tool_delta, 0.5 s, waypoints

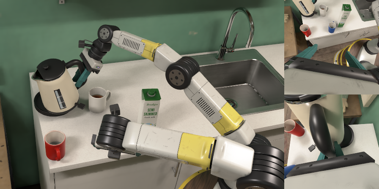R -163 1071 1305, -48 86 -18, -47 -7 88, 23. L 27 892 787, 7 83 55, 99 0 -13, 110. Camera 2140, 7 65 76, 99 -11 0

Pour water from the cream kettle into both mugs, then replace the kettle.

R472546537491527524477 L500500500
